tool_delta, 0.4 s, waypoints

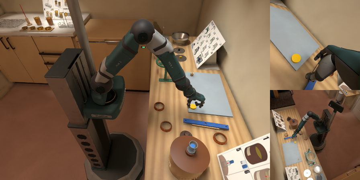R 342 778 634, 0 100 0, 100 0 0, 35, tips 15 12 125, 15 82 125, 6 43 74. Base. Camera 872, -3 70 71, 100 4 0

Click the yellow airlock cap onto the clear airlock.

R561522543500500488504t500497500i500502500m500500500 B500500500
